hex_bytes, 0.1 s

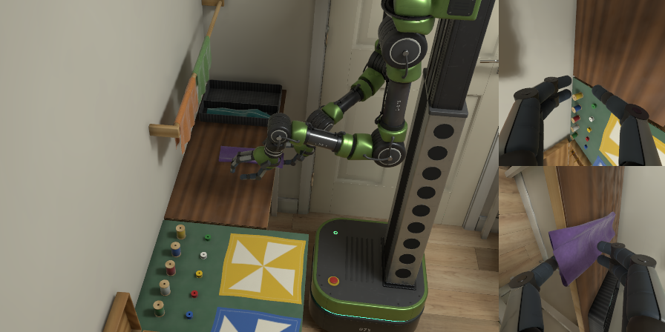R 104 1491 1681, -84 53 11, -53 -85 7, 46, tips 0 -32 146, 12 30 146, -12 30 147. L -31 1344 1438, -76 64 10, 64 77 -8, 30, tips 0 24 145, 12 -23 146, -12 -23 147. Base. Camera 1506, 0 68 74, 100 0 0

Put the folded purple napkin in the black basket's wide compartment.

80180F7F2800800800A46800800800800800800800800800800800800800800800C21800800800800800800800800800800800800
